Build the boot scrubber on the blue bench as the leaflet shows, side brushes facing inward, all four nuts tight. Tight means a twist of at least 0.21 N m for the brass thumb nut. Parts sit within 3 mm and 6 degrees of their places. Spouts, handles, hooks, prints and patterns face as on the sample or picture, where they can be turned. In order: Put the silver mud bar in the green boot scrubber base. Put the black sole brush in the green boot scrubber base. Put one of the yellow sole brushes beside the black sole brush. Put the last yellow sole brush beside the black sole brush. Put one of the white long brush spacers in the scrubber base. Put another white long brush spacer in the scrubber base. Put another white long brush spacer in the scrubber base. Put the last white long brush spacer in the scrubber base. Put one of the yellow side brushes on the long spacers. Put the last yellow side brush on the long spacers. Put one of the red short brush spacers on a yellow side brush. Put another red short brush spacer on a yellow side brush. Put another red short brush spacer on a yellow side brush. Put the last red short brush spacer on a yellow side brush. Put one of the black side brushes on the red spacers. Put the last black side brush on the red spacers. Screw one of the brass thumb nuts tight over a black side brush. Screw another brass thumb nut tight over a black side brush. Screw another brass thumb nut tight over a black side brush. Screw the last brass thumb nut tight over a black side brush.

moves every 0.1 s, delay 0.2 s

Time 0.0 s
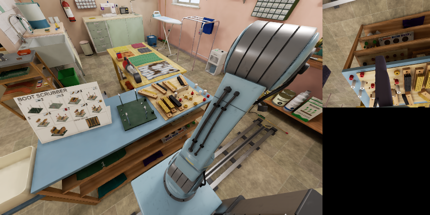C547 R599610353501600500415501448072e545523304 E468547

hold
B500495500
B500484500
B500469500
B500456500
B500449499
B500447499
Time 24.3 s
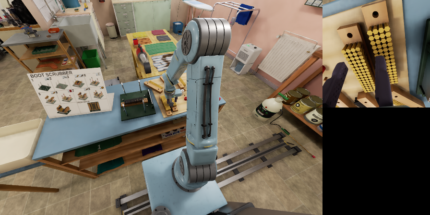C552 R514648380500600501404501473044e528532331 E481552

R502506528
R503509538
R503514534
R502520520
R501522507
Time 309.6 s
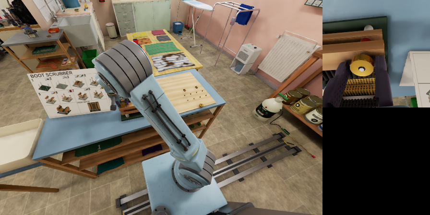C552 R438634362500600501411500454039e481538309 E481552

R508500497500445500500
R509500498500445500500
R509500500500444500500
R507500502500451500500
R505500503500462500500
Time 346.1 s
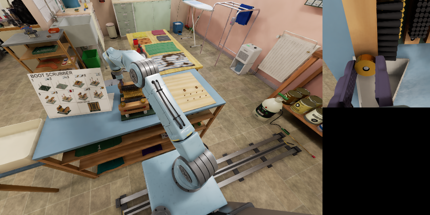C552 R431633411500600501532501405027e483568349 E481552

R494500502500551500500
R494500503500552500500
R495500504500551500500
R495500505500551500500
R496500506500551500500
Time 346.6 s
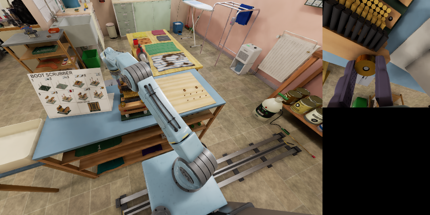C552 R428633411500600501448501415027e477571347 E481552

R497500507501553500500
R499500507501552500500
R500500507500550500500
R501500506500541500500
R501500505501529500500
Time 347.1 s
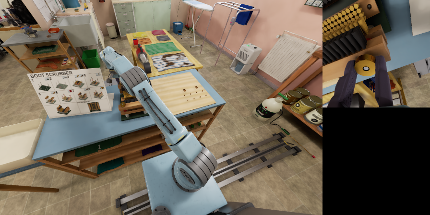C552 R426633414500600501400500506027e473576346 E481552

R501500503501516500500
hold
hold
R500500501500500500512
hold
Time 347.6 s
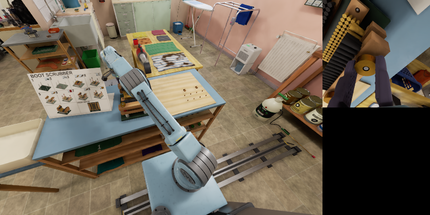C552 R427633415500600501409500542027e472579347 E481552

hold
R500500500
R500500500500498500500
R497500499500489500500
R495500498500477500500
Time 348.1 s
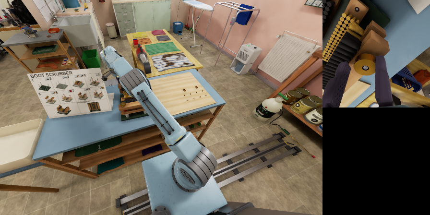C552 R427633415500600501409500542039e472579347 E481552

R496500496500464500500
R499500493500454500500
R501500492500450500500
R502500492500449500500
R504500493500448500500
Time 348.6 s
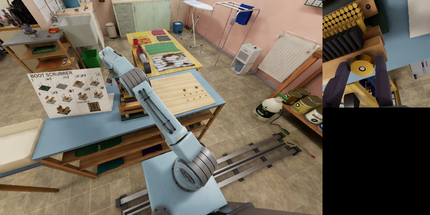C552 R425633413500600501402500481039e472578347 E481552

R505499493500448500500
R507500495500449500500
R508500496500449500500
R508500498500449500500
R508499499500448500500
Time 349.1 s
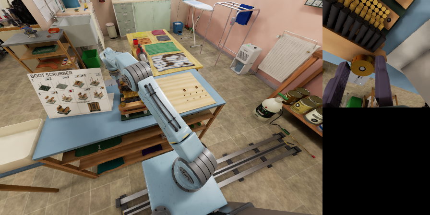C552 R428633410500600501461501408039e477570346 E481552

R509500501500448500500
R508500503500448500500
R507500505500449501500
R506500505500450501500
R504500505500460500500
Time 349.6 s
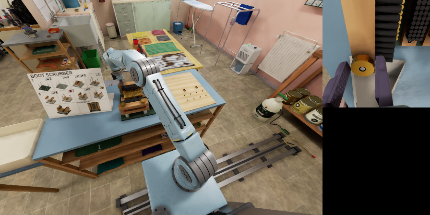C552 R432633410501600501547501412039e484567349 E481552

R500500505500471500500
R498500504500484500500
R498500502500495500461
hold
hold
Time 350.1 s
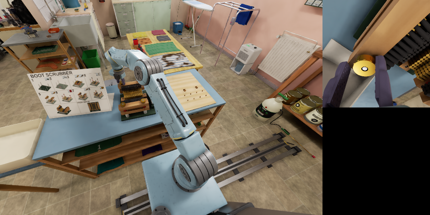C552 R433633412500600501591501459039e487569352 E481552

hold
hold
hold
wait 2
R499500499500511500500
R498500498500524500500
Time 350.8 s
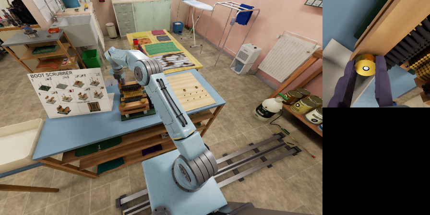C552 R433633412500600501591501459027e487569352 E481552

R497500497500537500500
R496501497500546500500
R495500497500550500500
R494500498500551500500
R494500499500551500500
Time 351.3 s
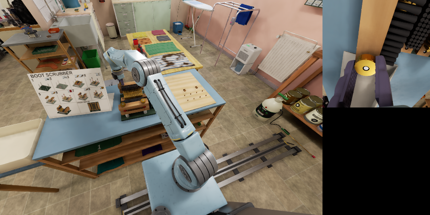C552 R432633411500600501558501418027e484568350 E481552

R494500501500551500500
R494500502500551500500
R494501503500552500500
R495501504500552500500
R496500505500551500500
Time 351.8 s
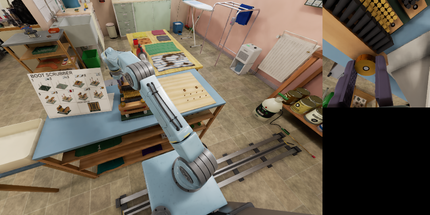C552 R429633411500600501474501403027e479570347 E481552

R497500506500551500500
R498500507500551500500
R499500507500551500500
R500500507500550500500
R501500506500541500500
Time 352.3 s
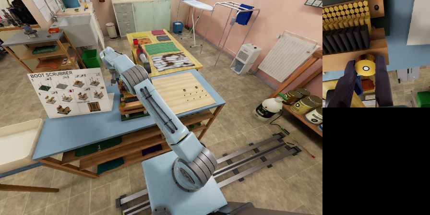C552 R426633413500600501402500478027e474575347 E481552

R501500505500530500500
R501500503500516500500
hold
hold
R500500501500499500512
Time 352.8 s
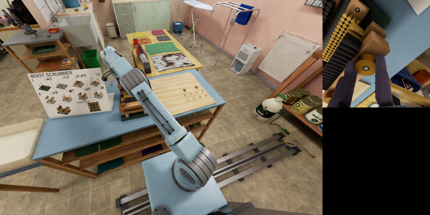C552 R426633415500600501409500542027e472579347 E481552

hold
hold
hold
R500501500500498500500
R497500499500489500500
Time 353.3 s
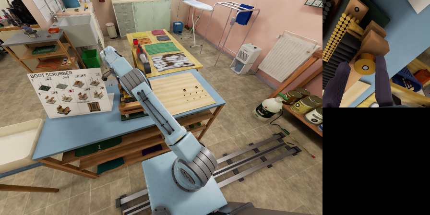C552 R426633415500600501409500542039e472579347 E481552

R495500498500478500500
R496500496500464500500
R499500493500453500500
R501500492500450500500
R502500492500449500500
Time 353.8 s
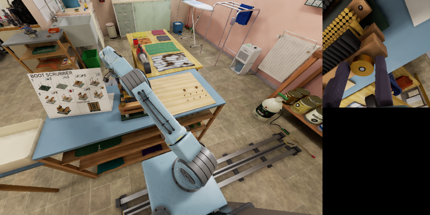C552 R425633414500600501401500510039e472579347 E481552

R504500493500449500500
R506499493500448500500
R507500495500448500500
R507500496500449500500
R508500498500449500500
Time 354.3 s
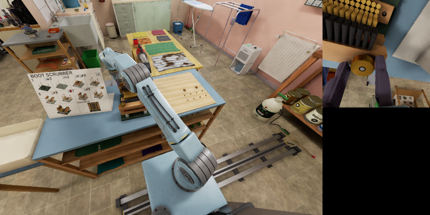C552 R427633410500600501436501424039e476571346 E481552

R508499499500448500500
R508500501500449500500
R508500503500449500500
R508500505500448500500
R507500505500450500500
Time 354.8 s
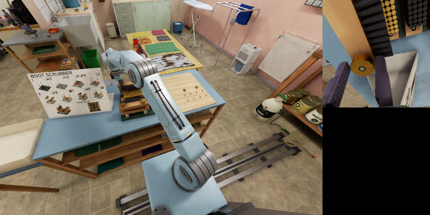C552 R431633409501600501527501404039e483567349 E481552

R503500505500459501500
R500500505500472501500
R498500503500485500500
R498500502500495499461
R498500501
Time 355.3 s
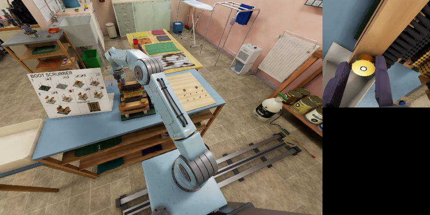C552 R433633412500600501589501454039e488568352 E481552

hold
hold
hold
hold
hold
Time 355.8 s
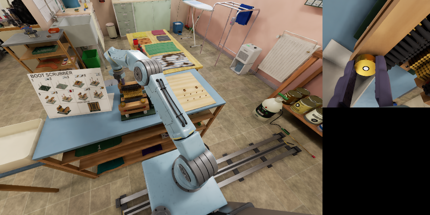C552 R433633413501600501591500458027e487569353 E481552

hold
R499500499500511501500
R498500498500524501500
R497500497500537500500
R496500497500546500500
R495500497500550500500
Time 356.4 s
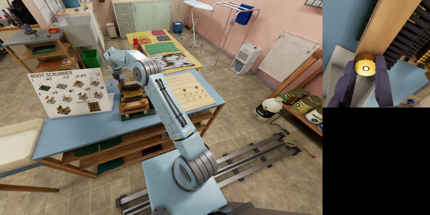C552 R432633412500600501577500437027e486569352 E481552

R494500498500552500500
R493500499500553500500
R493500501500552500500
R494500502501552500500
R494501503501551500500
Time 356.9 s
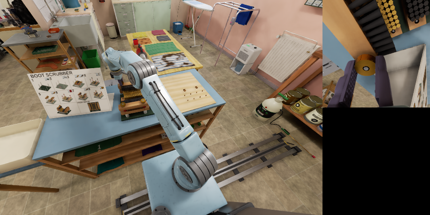C552 R429633410500600501492501400027e481569349 E481552

R495500504500551500500
R495500505500552500500
R497500506500552500500
R498500507500551500500
R499500507500552500500
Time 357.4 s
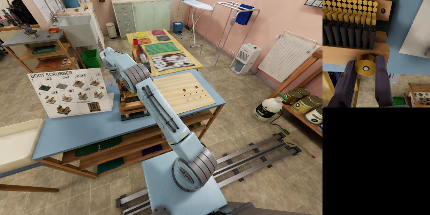C552 R427633412500600501413500451027e476573347 E481552

R500500507500549500500
R501500506500540500500
R501500505500528500500
R501500503500516500500
hold
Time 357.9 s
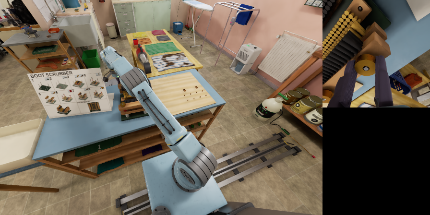C552 R426633415500600501406500535027e472578347 E481552

hold
R500500501500499500512
hold
hold
hold
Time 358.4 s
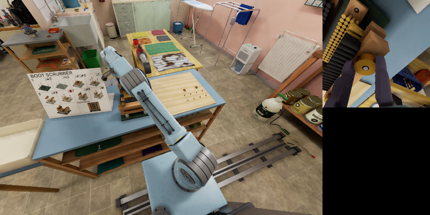C552 R426633415500600501410500543036e472579347 E481552

R500500500500498500500
R497500500500489500500
R495500499500478500500
R496501495500464500500
R499500493500454500500
